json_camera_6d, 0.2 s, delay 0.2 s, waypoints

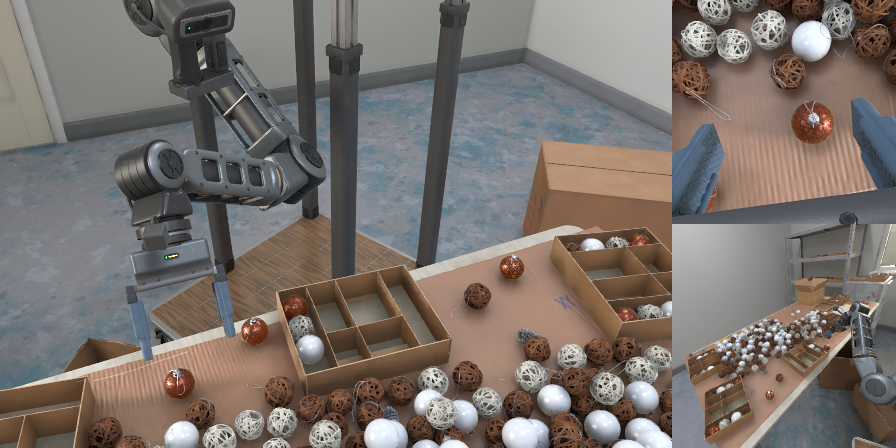R -190 148 739, 23 97 -3, -92 21 -34, 94. Camera 626, 0 -82 -58
{"arm": {"position": [-0.190, 0.148, 0.739], "rotation": [0.327, -0.108, -0.939, -0.916, 0.206, -0.343], "gripper": 0.094}}

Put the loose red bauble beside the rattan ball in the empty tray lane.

{"arm": {"position": [-0.212, 0.154, 0.743], "rotation": [0.239, -0.123, -0.963, -0.947, 0.191, -0.259], "gripper": 0.094}}
